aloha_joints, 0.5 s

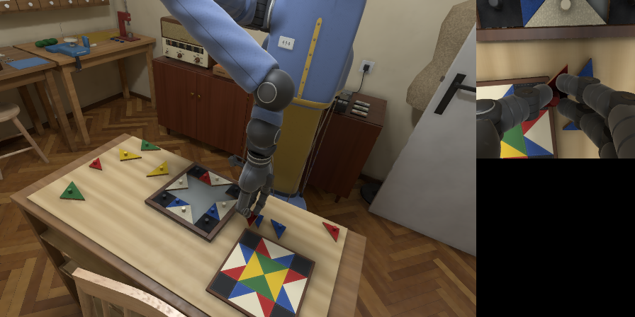R joints 105 11 -118 95 -63 13 7, 765 60 89, 0 1 -100, -97 24 0, 3, tips 0 -15 176, 15 10 177, -15 12 179. Torso joints 687. Base. Camera 1279 177 663, -76 -25 -60, -38 92 9
[1.841, 0.186, -2.065, 1.650, -1.104, 0.224, 0.124, 0.02, 0.000, -0.015, 0.176, 0.015, 0.010, 0.177, -0.015, 0.012, 0.179, 0.687, 0.000, 0.000, 0.000]

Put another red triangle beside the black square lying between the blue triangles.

[1.877, 0.353, -2.144, 1.700, -1.079, 0.221, 0.000, 0.00, 0.000, -0.013, 0.176, 0.015, 0.011, 0.177, -0.015, 0.009, 0.178, 0.687, 0.000, 0.000, -0.001]
